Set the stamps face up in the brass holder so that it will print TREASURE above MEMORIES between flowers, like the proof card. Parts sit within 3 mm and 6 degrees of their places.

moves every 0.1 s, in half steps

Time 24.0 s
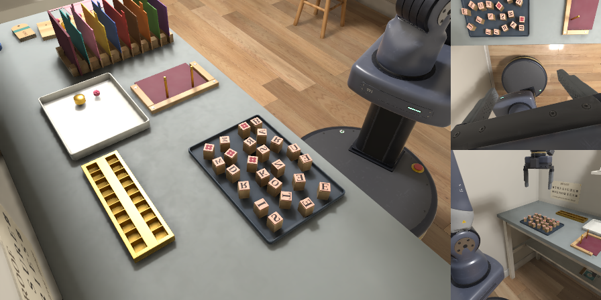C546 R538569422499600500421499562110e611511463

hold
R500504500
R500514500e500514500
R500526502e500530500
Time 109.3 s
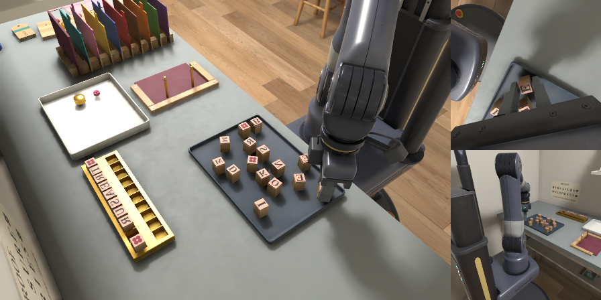C546 R546641357499600500486500401026e570545430

hold
hold
R500498500500500500489
hold
R499500502
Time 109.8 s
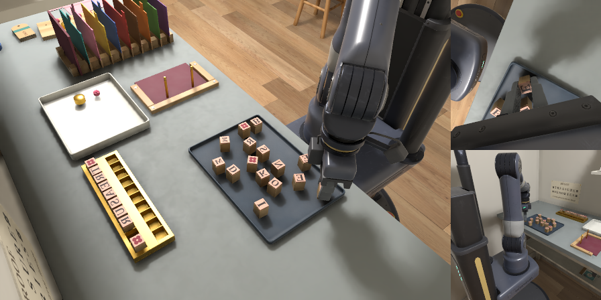C546 R546641357499600500486500401020e570545430

hold
R499486502
R500460500
R496450498498502499500
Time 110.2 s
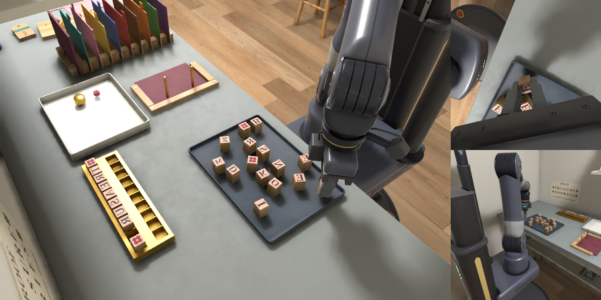C546 R546637357499600500486500401019e570545431

R489462499
R475478496500506500500
R455492488500512500500
R427500480500520500500
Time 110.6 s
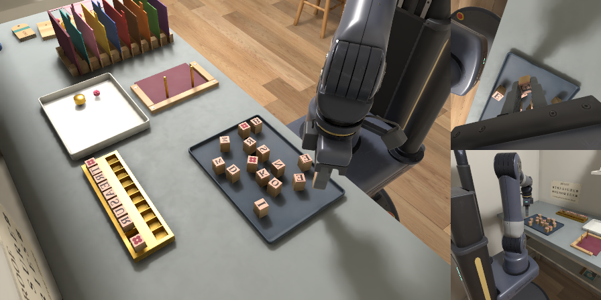C546 R541632356500600499481499402019e570545431

R401502474500528500500
R388502469500532500500
R381502468500532500500
R379502469499532502500
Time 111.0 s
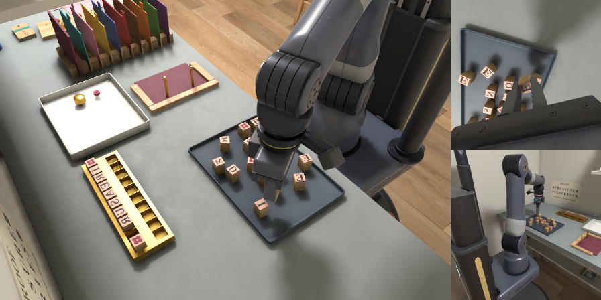C546 R518632349501600500459500409019e561547417

R381502468501532503500
R383502469501532503500
R383502469499532502500
R381502468499532502500
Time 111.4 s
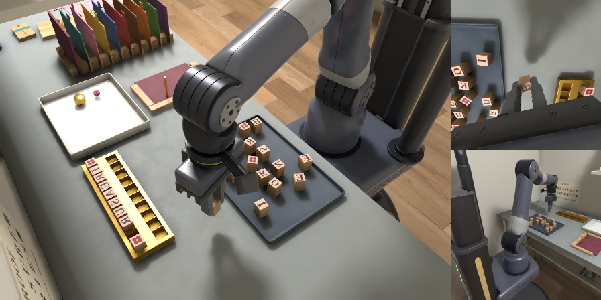C546 R492633342500600500438500421019e546553404

R383502469500532500500
R393500472500530500500
R406498476499526502500
R429498481499520502500
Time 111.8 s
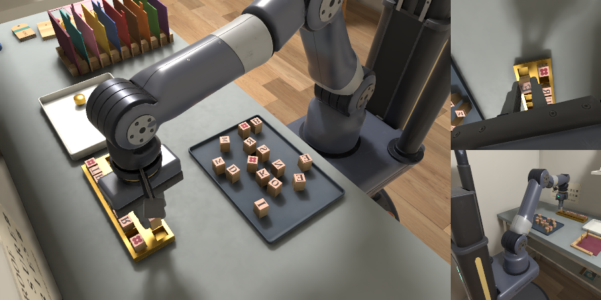C546 R468633336500600500422500437019e529565393

R450500488499514502500
R472500492499508502500
hold
hold
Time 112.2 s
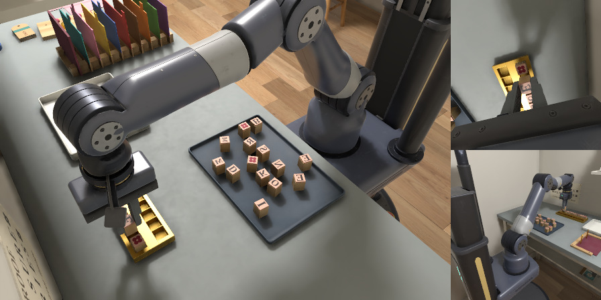C546 R461633334499600500418499443019e524570390

hold
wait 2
R503496504
hold
hold
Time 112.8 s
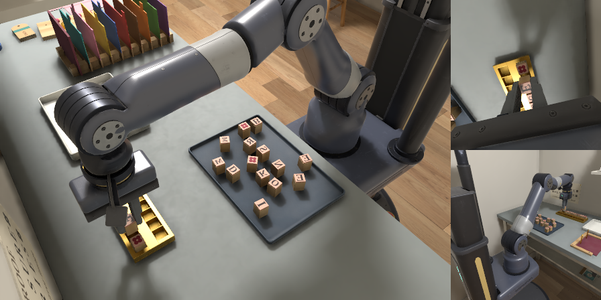C546 R461633334499600500418499443019e524569391

hold
R502514501
R502530501
R502532501
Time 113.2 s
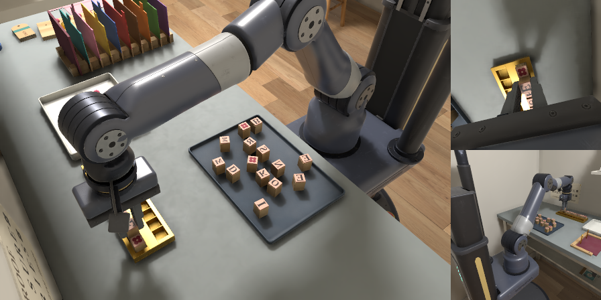C546 R461637334499600500418499443019e524570390

R502524501
R502520501
R502518501
hold
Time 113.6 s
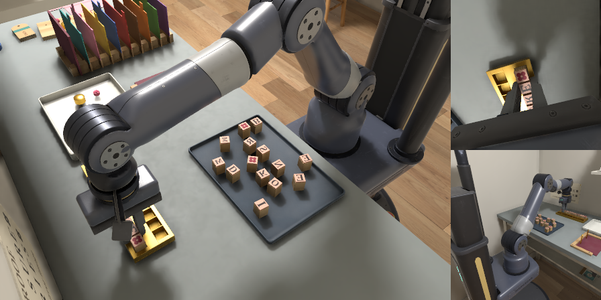C546 R461641334499600500418499443019e524570390

R502502501
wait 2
R502502501498500499510
R502502501498500499507
hold
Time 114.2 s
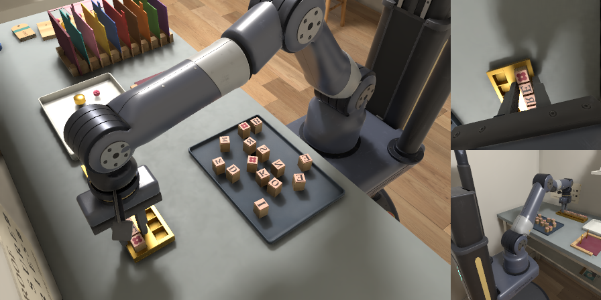C546 R461641334500600499418499443026e524570390

hold
R499490502
R499472502
R504464505
R510472507500502500500
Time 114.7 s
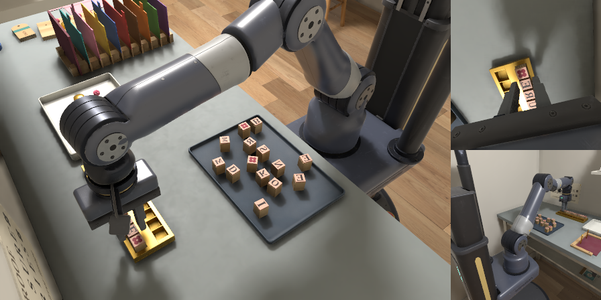C546 R461637334499600499418499443026e524569391

R522484518500510500500
R542492533500518500500
R565496552500526500500
R587500567500536500500
